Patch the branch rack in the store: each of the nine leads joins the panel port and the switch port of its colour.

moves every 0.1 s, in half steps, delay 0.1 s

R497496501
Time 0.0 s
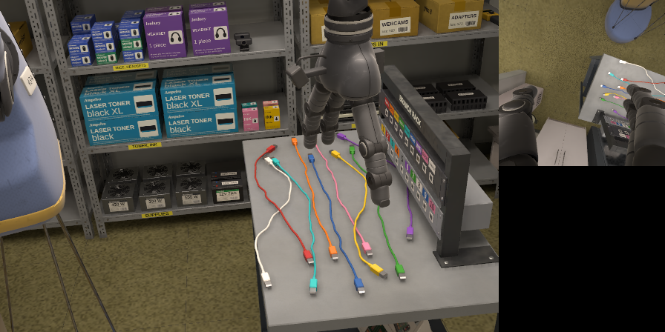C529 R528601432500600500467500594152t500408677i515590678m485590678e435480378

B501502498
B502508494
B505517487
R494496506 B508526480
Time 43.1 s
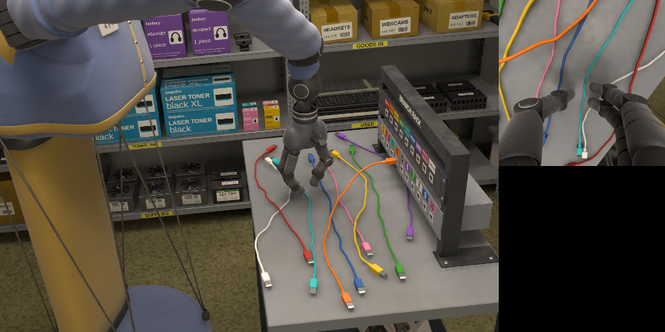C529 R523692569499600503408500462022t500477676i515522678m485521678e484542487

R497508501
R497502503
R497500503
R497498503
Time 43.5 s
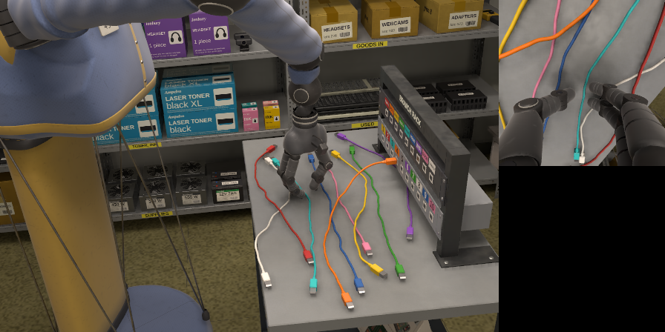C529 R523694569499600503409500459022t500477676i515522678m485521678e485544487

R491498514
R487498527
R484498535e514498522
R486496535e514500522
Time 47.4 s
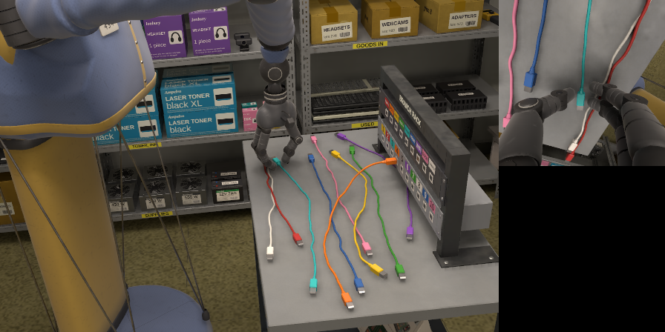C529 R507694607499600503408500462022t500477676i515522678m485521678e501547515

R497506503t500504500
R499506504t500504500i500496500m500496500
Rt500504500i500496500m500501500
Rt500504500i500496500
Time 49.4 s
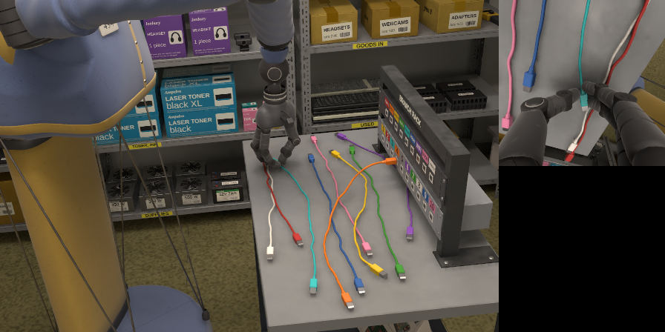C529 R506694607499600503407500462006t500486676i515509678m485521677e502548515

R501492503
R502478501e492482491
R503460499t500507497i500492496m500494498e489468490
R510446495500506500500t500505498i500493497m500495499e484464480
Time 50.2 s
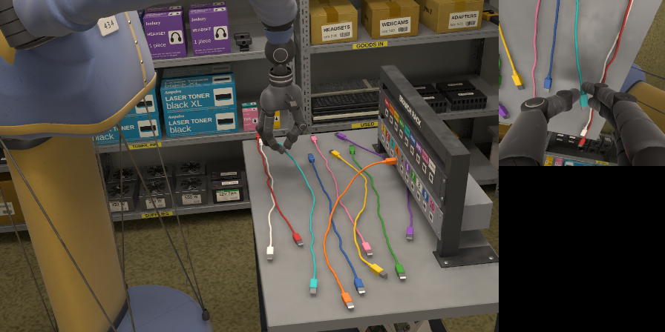C529 R512680603498600503403499477006t500486676i515508678m485522678e497538511

R549460472498548506500t500507498i500493497m500494498e482490471
R554468472499550504500t500506498e484496471
R556472470499552504500t500507497m500493498e486502472
R558478471501550504500t500508496i500491496m500492497e489510475
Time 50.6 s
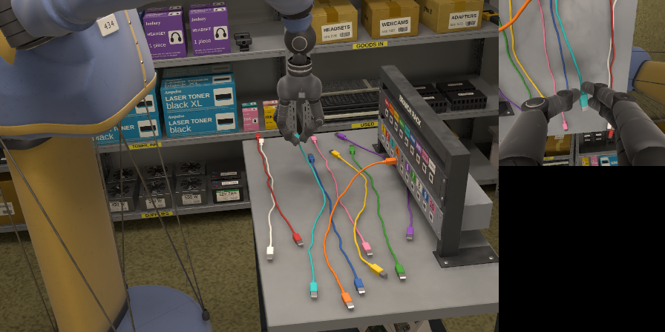C529 R523672597496600503401495512006t500487676i515508678m485522678e493535505

R560482472501550504500t500509496e491514476
R562488472501550504500t500507498i500493497m500493498e494520479
R564492473501550504500t500505498m500494498e497520484
R564496473501550504500t500502500e498524482
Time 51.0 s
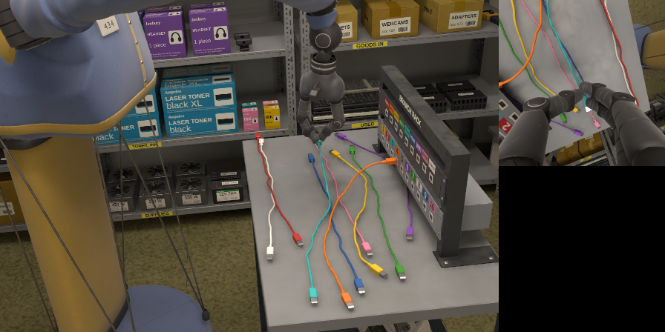C529 R536669590493600506412491546000t500492674i515504676m485516676e491537500

R564498473501550503500t500503499i500495499m500498500e499526485
R551500479501540503500t500500503i500499502m500499502e500524487
R524500491502522501500t500500502i500503501
R504498501m500498501
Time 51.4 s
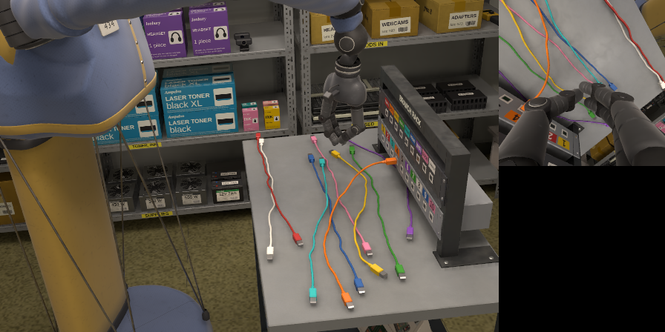C529 R547670585493599510431488571000t500491676i515504678m485515677e491541498

Rt500501500m500496500
R497498503500498500500t500492500i500509500m500501500
R495500509498492499500t500485500i500515500m500508500
R490506516499482497500
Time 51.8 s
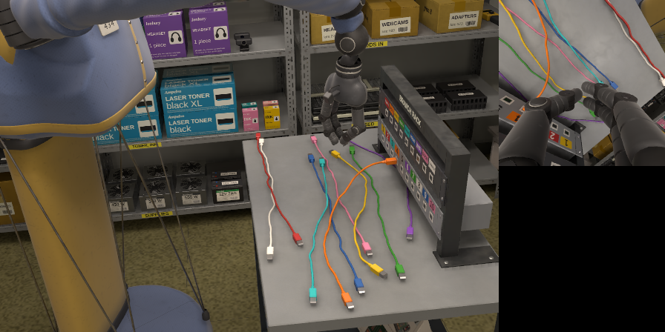C529 R547670585493599510431488571003t500487676i515511678m485514678e491541497

R480510527497468495500
R473518535496458494500
R466526545496452492500
R464534551496450492500e524504542
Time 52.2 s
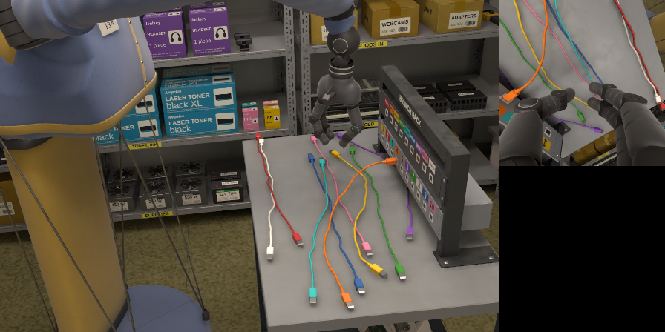C529 R543673591494600507416492553022t500477676i515521678m485521678e493541502

R466542545498450493500e522504541
R473542535498450493500e521510539
R481540525500456494500e514514522
R489532515500464494500
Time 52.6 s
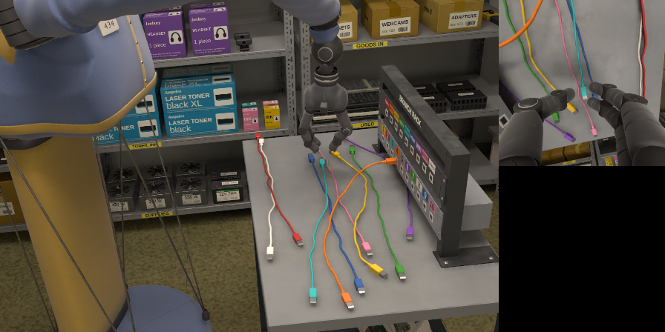C529 R538681598497600504403496524022t500477676i515521678m485521678e498541510

R493524508500474494500
R494514504499484496500
R497508503
hold
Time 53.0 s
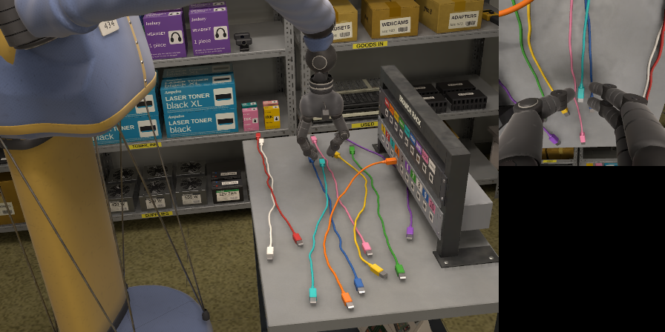C529 R536687600500600503400500503022t500477676i515522678m485521678e499543513

R499500504
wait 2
Rt500501500i500499500m500499500
R498498499500498500500t500504500i500495500m500495500
R498500493
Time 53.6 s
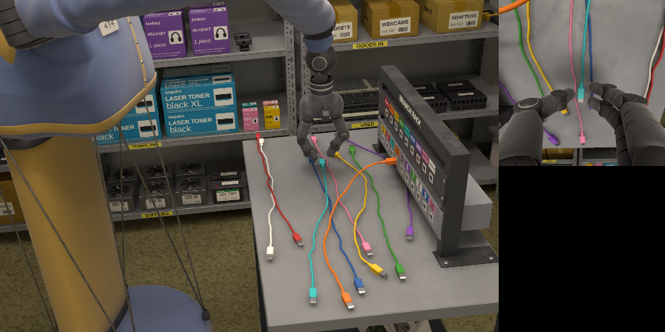C529 R537687600500600503400500503021t500477676i515521678m485521678e500543513

R499502491500498500500t500504500i500495500m500495500
R499502491500498500500t500504500i500495500m500495500
R499500491500498500500t500504500i500495500m500495500
R499500489500498500500t500504500i500495500m500495500
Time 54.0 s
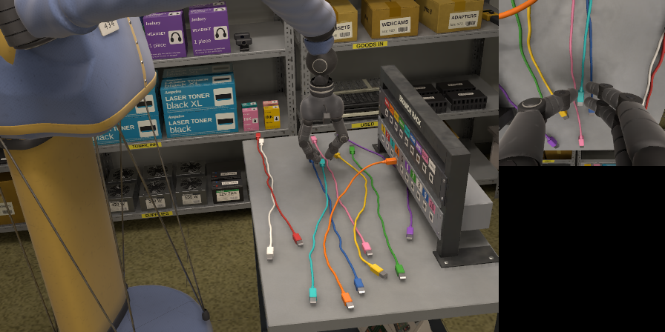C529 R537688598500600503400500501009t500483676i515515678m485514678e499543511

R499500489500498500500t500504500i500495500m500495500
R499500491500498500500t500504500i500495500m500495500
R499500491500496500500t500504500i500496500m500496500
R499502491t500504500i500497500
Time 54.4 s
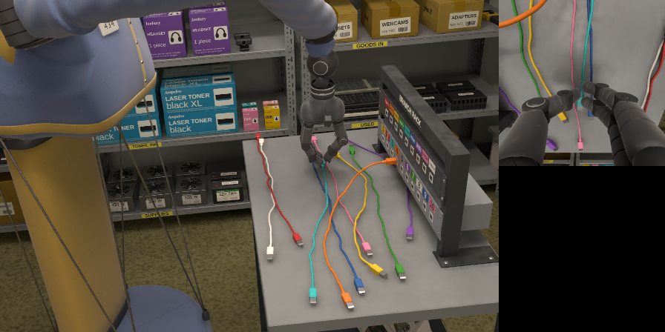C529 R537688596500600504400500500000t500487676i515509678m485509678e498544509

R499502491500498500500t500501500i500499500
R499502491500498500500t500503499i500497499m500496499
R499500491t500506497i500494497m500494497
R499500491500498500500t500509496i500492497m500492497
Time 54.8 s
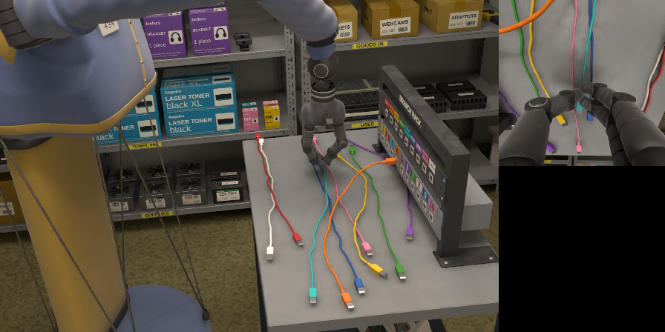C529 R537689593500600504400500497000t500491676i515506678m485505678e497544508

R499500489500496500500m500494497
R499502489t500501500i500499500m500499500
R499502491498498499500t500499500i500501500m500501500
R497504497i500501500
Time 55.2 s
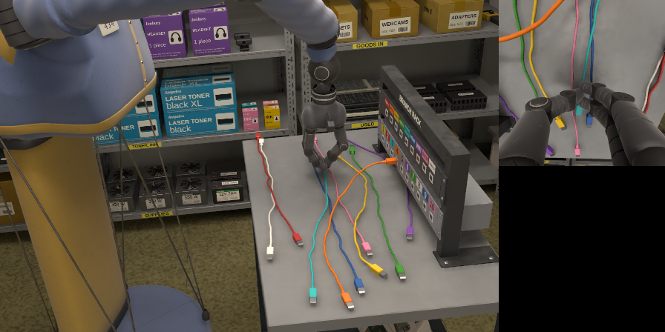C529 R537690591500600504400500496000t500492676i515504677m485504677e496544506

R497506501t500501500i500499500m500499500
R499510504i500499500m500499500
R499510502
R499510502
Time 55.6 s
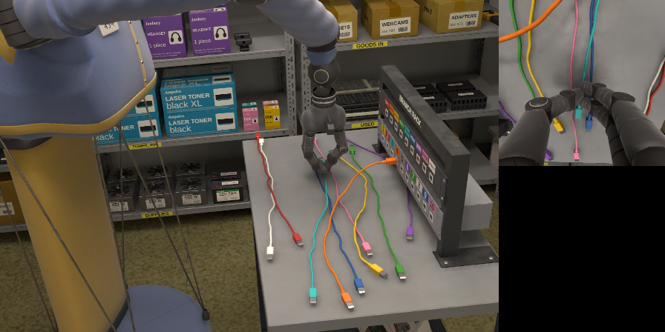C529 R537692590500600503400500495000t500491676i515505678m485505678e497545506

R499508502
R499508502
R499504502t500503499i500497499m500497499
Rt500507497i500494498m500494498e501500503
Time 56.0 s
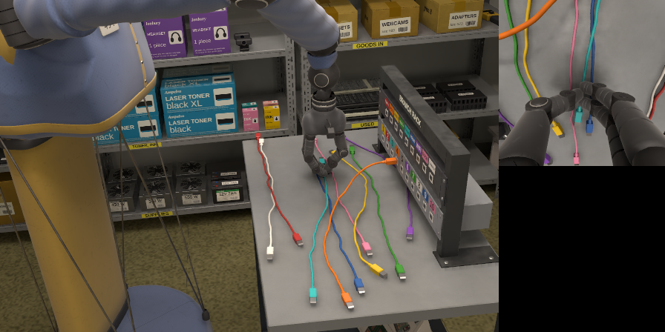C529 R537694590500600503400500495000t500491676i515505677m485505678e497547506

R499498502t500509496i500493497m500492497
Ri500493497
R499498502
hold
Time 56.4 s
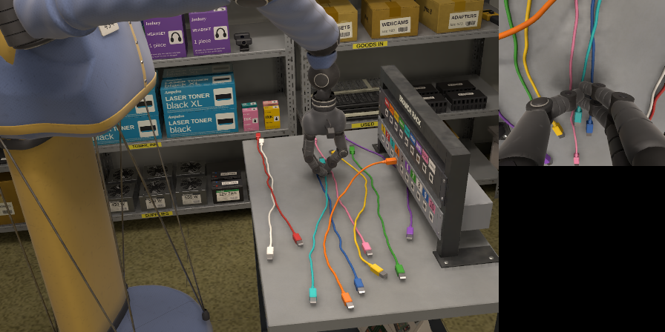C529 R537694590500600503400500495000t500493675i515504677m485503677e497546506

hold
hold
hold
R499498504500510500500m500494497
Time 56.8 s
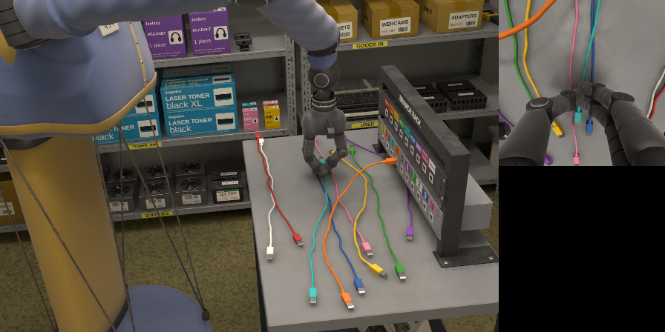C529 R537694590500600503400500495000t500493676i515504677m485503677e497546506

R497500503500518500500t500500498i500502499m500502499
Rt500488501i500514501m500514501
R497498501500504500500t500481502i500515501m500519501
Rt500483501i500519501m500519501
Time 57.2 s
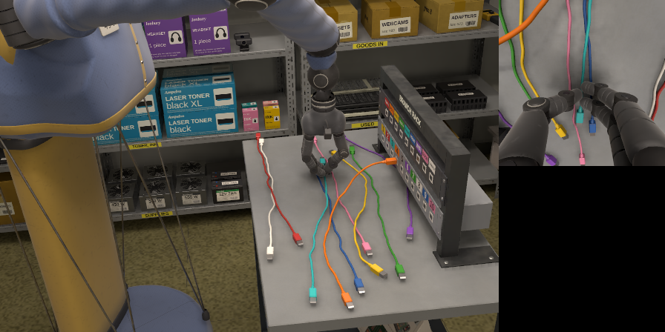C529 R537694590500600504400500503002t500486676i515511677m485511677e497548506

R499498504t500490500
hold
hold
hold
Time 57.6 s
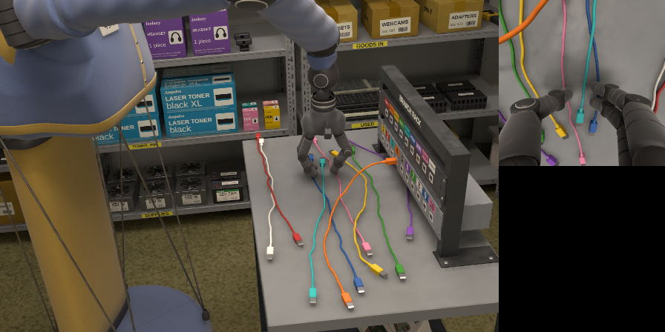C529 R537694590500600504400500503030t500473676i515525678m485525678e497548506

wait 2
R499498510
R498498518t500503499i500498499m500497499
R499498529t500503500i500497500m500497500
R499498534t500504501i500496501m500496501
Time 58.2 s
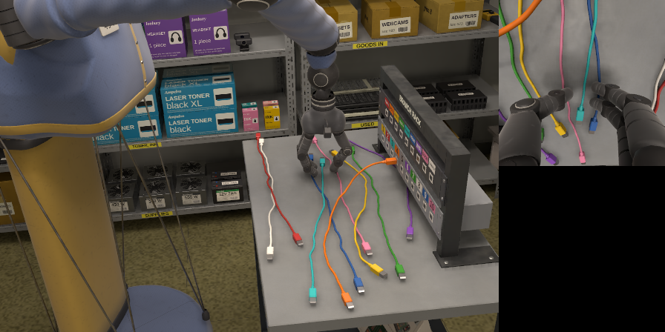C529 R537694592500600504400500503030t500473676i515525677m485525678e498548507

R501498536t500502500i500499500m500498500
R499498534t500501500i500498500m500499500
R498498525i500499500
R499498516
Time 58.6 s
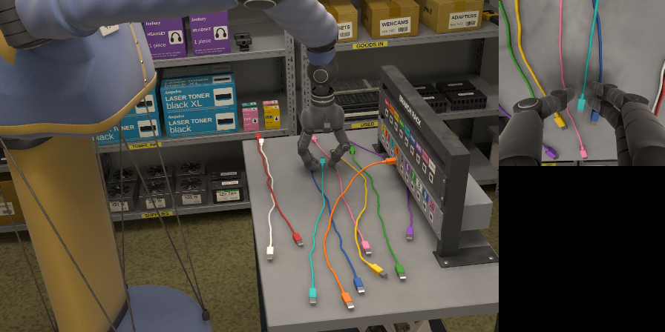C529 R537694599500600503400500503023t500477676i515522678m485522678e500549512

R499496510
hold
hold
hold
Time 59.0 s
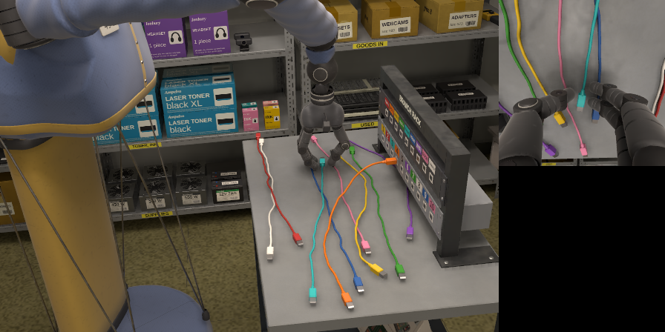C529 R537694600500600504400500503023t500477676i515522678m485522678e501549513

hold
hold
R499500504500510500500
R499502504500516500500
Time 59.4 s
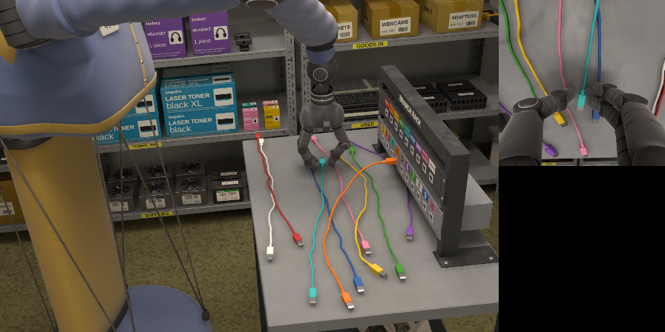C529 R537694600500600504400500504023t500477676i515522678m485522678e501549513

R497502503500512500500
R497502501t500500501
hold
hold
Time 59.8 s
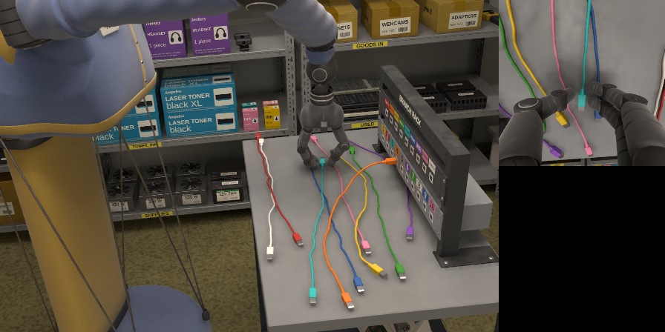C529 R537694601500600504401500511022t500477676i515521678m485522678e501551513

hold
R497504501t500504500i500497500m500496500
R497506501t500505500i500496500m500495500
Rt500505500
Rt500505500i500496500m500495500
Rt500505500i500496500m500495500
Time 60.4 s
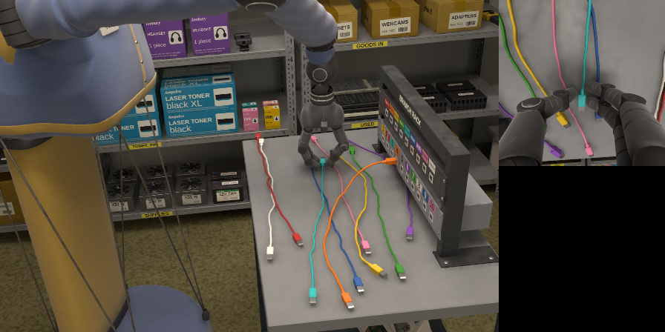C529 R537694601501600504401500511015t500480677i515519678m485518678e501551513

Rt500506500i500496500m500495500
Rt500501500i500496501m500500499
R495508503i500496500m500501499
Ri500495500m500501500
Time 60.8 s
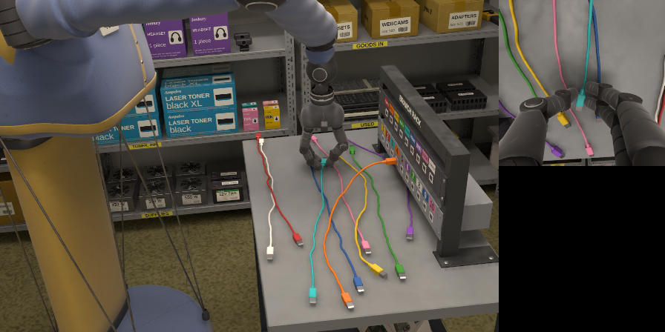C529 R537694601501600504401501511010t500482678i515514678m485515678e501550513

Rt500501499i500495500
Ri500495500
Ri500495500
Rt500501500i500495500
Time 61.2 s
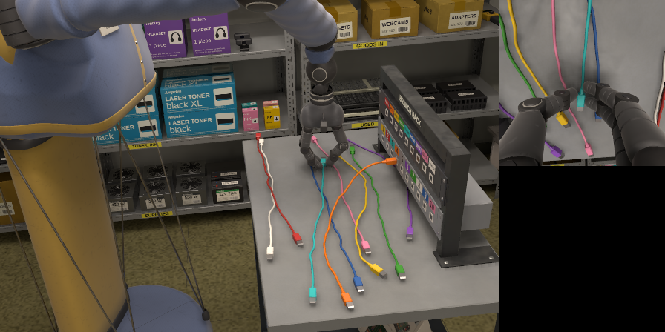C529 R537694601501600503401500511010t500481677i515511678m485517678e501550513

Ri500495500
Ri500494500
hold
Rt500504499i500497499m500497499
